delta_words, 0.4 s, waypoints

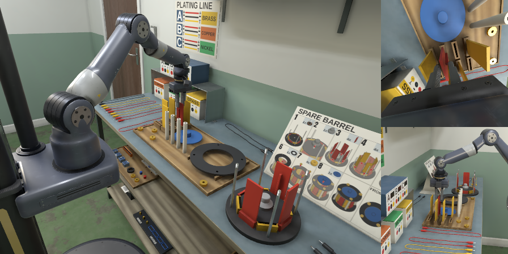R -37 454 1169, -1 100 1, -79 0 -61, 22. Base. Camera 605, 2 45 89, 100 -4 0

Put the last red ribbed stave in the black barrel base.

R right 0 tipaway 0 close 22 B500500500
